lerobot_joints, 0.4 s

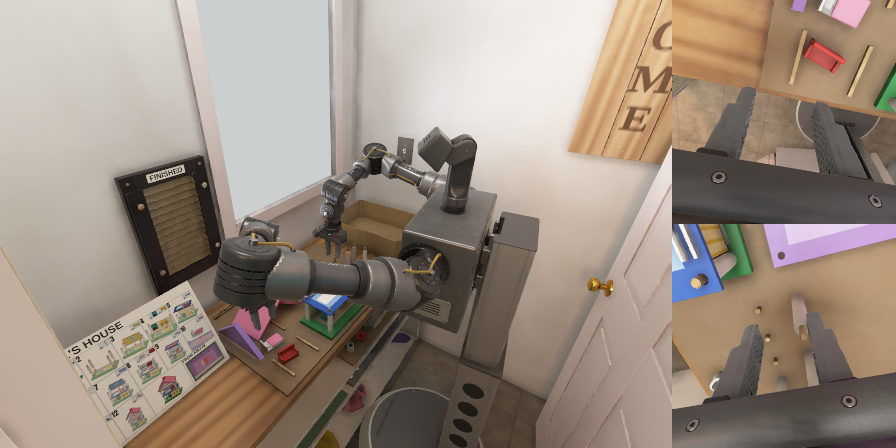R joints 104 15 -113 101 -68 10 92, 510 -114 165, 0 1 -100, 99 -11 0, 36. L joints 127 51 -128 120 -72 16 -32, 448 369 242, 0 -1 -100, -11 -99 1, 46. Torso joints 760. Base. Camera -81 851 924, 45 -75 -48, -86 -51 -1
{"right_j1.pos": 104.4, "right_j2.pos": 14.5, "right_j3.pos": -112.8, "right_j4.pos": 101.3, "right_j5.pos": -68.2, "right_j6.pos": 10.0, "right_j7.pos": 92.1, "right_grip.pos": 33, "left_j1.pos": 126.8, "left_j2.pos": 50.8, "left_j3.pos": -127.8, "left_j4.pos": 119.8, "left_j5.pos": -71.9, "left_j6.pos": 15.7, "left_j7.pos": -32.1, "left_grip.pos": 42, "t1.pos": 760.4, "forward.pos": 0.0, "left.pos": 0.0, "turn_left.pos": 0.0}

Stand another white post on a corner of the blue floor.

{"right_j1.pos": 103.4, "right_j2.pos": 17.7, "right_j3.pos": -116.3, "right_j4.pos": 100.5, "right_j5.pos": -65.8, "right_j6.pos": 8.6, "right_j7.pos": 87.9, "right_grip.pos": 33, "left_j1.pos": 126.9, "left_j2.pos": 50.9, "left_j3.pos": -127.8, "left_j4.pos": 119.8, "left_j5.pos": -71.9, "left_j6.pos": 15.7, "left_j7.pos": -32.1, "left_grip.pos": 42, "t1.pos": 760.2, "forward.pos": 0.0, "left.pos": 0.0, "turn_left.pos": 0.0}
